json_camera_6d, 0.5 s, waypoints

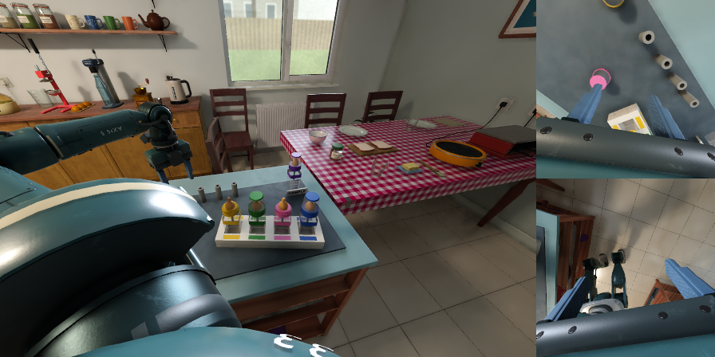R 453 66 5, 0 81 59, 69 43 -58, 110. L -287 7 586, 1 81 59, 64 -45 62, 67. Base. Head 46 36. Camera 533, 0 -81 -59
{"right": {"position": [0.453, 0.066, 0.005], "rotation": [0.721, -0.408, 0.560, 0.693, 0.425, -0.582], "gripper": 0.110}, "left": {"position": [-0.287, 0.007, 0.586], "rotation": [-0.766, -0.372, 0.525, 0.643, -0.452, 0.618], "gripper": 0.067}, "base": [0.000, 0.000, 0.000], "head": [0.805, 0.629]}

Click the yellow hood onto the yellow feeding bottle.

{"right": {"position": [0.453, 0.067, 0.005], "rotation": [0.721, -0.408, 0.560, 0.693, 0.425, -0.582], "gripper": 0.110}, "left": {"position": [-0.413, 0.023, 0.646], "rotation": [-0.815, -0.334, 0.474, 0.580, -0.483, 0.656], "gripper": 0.067}, "base": [0.000, 0.000, 0.000], "head": [0.805, 0.629]}
